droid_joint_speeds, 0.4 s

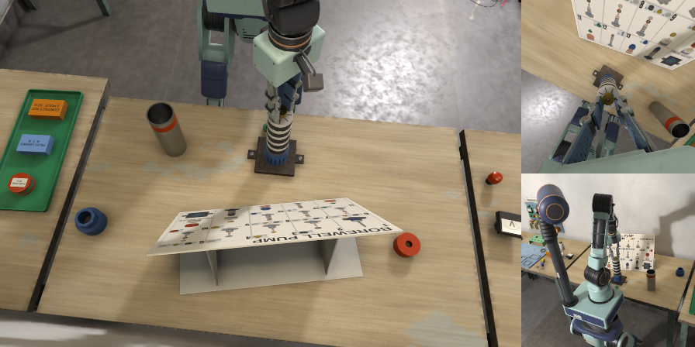R joints 16 16 35 120 -12 48 -18, 408 101 226, -1 0 -100, 70 -71 0, 24. Torso joints 367. Base. Camera 799 93 784, -40 -3 -92, -10 99 1

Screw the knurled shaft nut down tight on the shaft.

[-0.26, -0.05, -0.29, 0.01, 0.11, -0.03, 1.98, 0.87, 0.000, 0.000, 0.000, 0.000]
